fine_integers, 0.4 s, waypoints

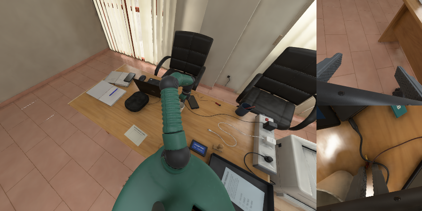R 201 -674 14, 1 8 -100, -18 -98 -8, 14. L 333 499 193, 63 -42 -66, -42 -89 17, 110. Base. Head -58 53. Camera 71 -64 772, 32 -51 -80, -85 -53 0
20063,-67368,1407,-30433,2843,-77,1377,33267,49916,19264,25562,-4697,10819,11000,0,0,0,-10133,9186

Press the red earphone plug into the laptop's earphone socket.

20366,-67380,1260,-30431,2844,-93,1375,33253,49942,19258,25557,-4697,10831,11000,-1,-22,2,-10129,9186
